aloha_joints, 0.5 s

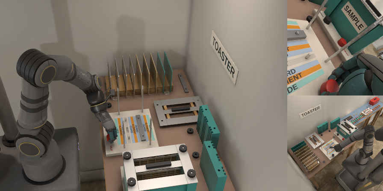R joints 15 8 61 137 -44 65 145, 304 102 48, 1 2 -100, 34 -94 -2, 20, tips 14 22 104, 18 54 106, 3 56 105. Torso joints 531. Base. Camera 275 -780 1009, 13 75 -65, 99 -17 0
[0.262, 0.131, 1.059, 2.396, -0.762, 1.129, 2.535, 0.25, 0.014, 0.022, 0.104, 0.018, 0.054, 0.106, 0.003, 0.056, 0.105, 0.531, 0.000, 0.000, 0.000]

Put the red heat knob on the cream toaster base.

[0.236, 0.185, 1.040, 2.401, -0.812, 1.131, 2.591, 0.06, 0.015, 0.035, 0.100, 0.017, 0.045, 0.103, 0.004, 0.052, 0.104, 0.531, 0.000, 0.000, 0.000]
